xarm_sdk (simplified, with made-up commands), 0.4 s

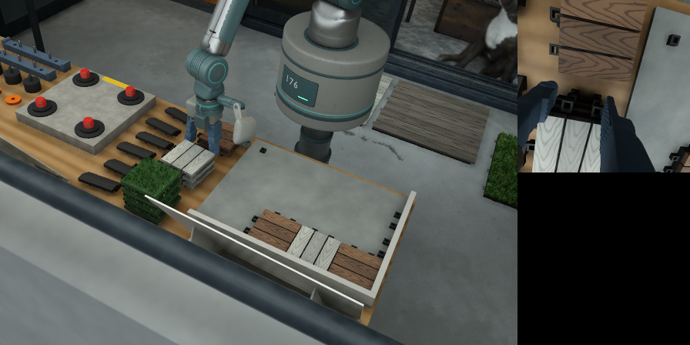R 575 64 54, -2 8 -100, -20 98 8, 66. Base. Camera 1240 804 919, -55 -48 -68, -71 70 8
arm.set_servo_cartesian([575.3, 64.1, 53.6, 175.1, -0.4, -168.2])
arm.set_gripper_position(621)
base.move(0.0, 0.0, 0.0)

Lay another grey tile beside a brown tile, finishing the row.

arm.set_servo_cartesian([575.4, 64.4, 53.7, 175.1, -0.5, -168.2])
arm.set_gripper_position(433)
